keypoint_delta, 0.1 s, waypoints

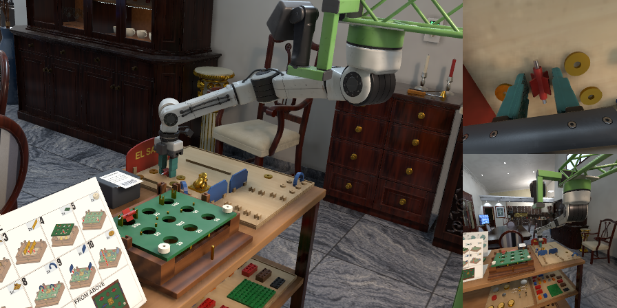R -171 697 1657, 0 100 0, 81 0 -59, 36. Base. Camera 720, 3 35 94, 100 -8 0

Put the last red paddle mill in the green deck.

R500500501520500483480500513 B500500500
